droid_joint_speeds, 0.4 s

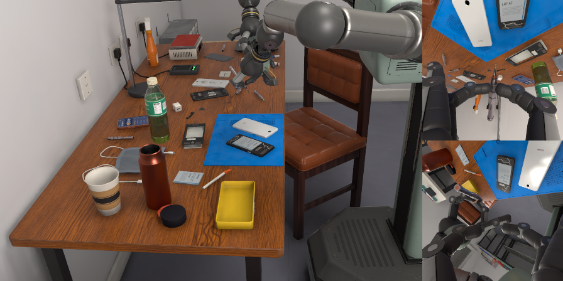R joints 121 56 -115 121 -36 30 -70, 468 -69 248, -1 71 -71, -48 -62 -62, 28, tips 0 -24 129, 23 103 129, 0 21 130, -23 103 129. L joints 112 39 -105 126 -49 -6 36, 502 10 197, 33 -47 -81, 79 61 -3, 5, tips 0 13 129, 23 -85 143, 0 -10 131, -23 -87 142. Torso joints 629. Base. Camera 505 1360 770, 8 -87 -49, -100 -4 -8

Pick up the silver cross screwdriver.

[-0.01, 0.00, 0.00, 0.00, 0.00, -0.01, 0.00, 0.78, 0.000, 0.004, 0.002, 0.000, 0.000, 0.000, 0.000, 0.003, 0.000, 0.000, 0.000, 0.000, -0.20, 0.26, -0.10, -0.13, 0.51, 0.59, -1.38, 1.00, 0.000, 0.000, 0.000, 0.000, 0.000, 0.000, 0.000, 0.000, 0.000, 0.000, 0.000, 0.000, 0.002, 0.000, 0.000, 0.000]
